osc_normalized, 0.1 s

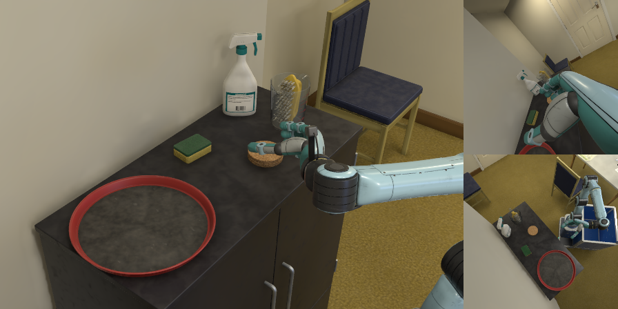R 456 367 269, 70 67 -27, 67 -74 -8, 96, tips 18 0 149, 25 113 150, 5 114 149, -15 111 145, -33 113 127. Camera -575 611 986, 80 -12 -59, -13 -99 2

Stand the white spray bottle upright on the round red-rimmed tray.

[0.107, -0.102, 0.006, 0.031, -0.086, 0.041, -0.58, 0.000, 0.014, -0.004, 0.000, 0.000, 0.000, 0.000, -0.013, 0.000, 0.000, -0.011, 0.000, 0.000, 0.000, 0.000]
